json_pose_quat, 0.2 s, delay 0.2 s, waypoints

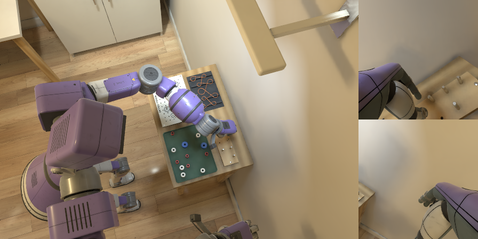R 473 -339 402, 0 0 -100, 100 0 0, 96, tips 15 -12 123, 21 106 124, 4 106 125, -13 107 122. L 634 23 68, 0 0 -100, -100 -1 0, 9, tips 16 -29 125, 16 -64 125, 6 -43 74, -10 -40 66. Base. Camera 333 -258 1298, 9 32 -94, 96 -27 0
{"right": {"position": [0.473, -0.339, 0.402], "rotation": [0.000, 0.707, 0.707, 0.000], "gripper": 0.096, "thumb": [0.015, -0.012, 0.123], "index": [0.021, 0.106, 0.124], "middle": [0.004, 0.106, 0.125], "ring": [-0.013, 0.107, 0.122]}, "left": {"position": [0.634, 0.023, 0.068], "rotation": [0.000, -0.711, 0.703, 0.002], "gripper": 0.009, "thumb": [0.016, -0.029, 0.125], "index": [0.016, -0.064, 0.125], "middle": [0.006, -0.043, 0.074], "ring": [-0.010, -0.040, 0.066]}, "base": [0.000, 0.000, 0.000]}

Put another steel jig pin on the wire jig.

{"right": {"position": [0.474, -0.340, 0.402]}, "left": {"position": [0.650, 0.008, 0.044], "rotation": [0.002, -0.711, 0.703, -0.001], "gripper": 0.010, "thumb": [0.015, -0.029, 0.124], "middle": [0.006, -0.043, 0.073]}}
